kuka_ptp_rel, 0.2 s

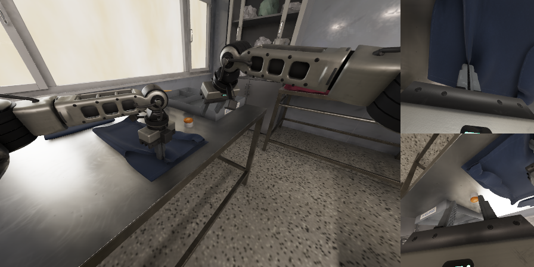R joints 112 4 -98 59 -80 65 -159, 602 61 149, 45 31 -84, -58 82 0, 50. L joints 99 44 -94 96 -87 95 120, 474 220 20, 3 8 -100, 93 -37 -1, 2. Torso joints 227. Base. Head 10 30. Camera 129 16 325, 85 15 -50, 17 -98 0

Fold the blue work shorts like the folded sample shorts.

L: PTP_REL {A1 0.43, A2 0.32, A3 0.23, A4 0.50, A5 0.35, A6 0.48, A7 0.18}
L: GRIP(0.1)
